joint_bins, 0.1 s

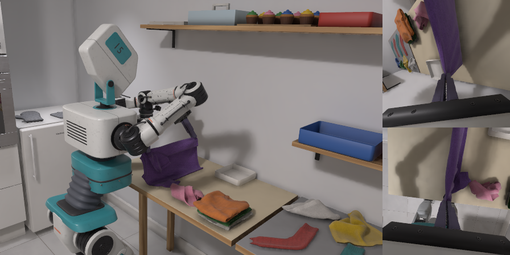R joints 125 18 -98 122 -59 79 98, 274 -32 965, 0 -4 -100, 0 -100 4, 3. L joints 90 19 -80 61 112 -67 35, 611 -27 964, 10 -64 -76, 9 77 -64, 4. Torso joints 289. Base. Camera -647 -1195 1514, 70 66 -28, 69 -72 4

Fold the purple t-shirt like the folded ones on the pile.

128 118 125 123 127 124 130 0 125 132 128 129 128 128 125 0 128 128 128 128
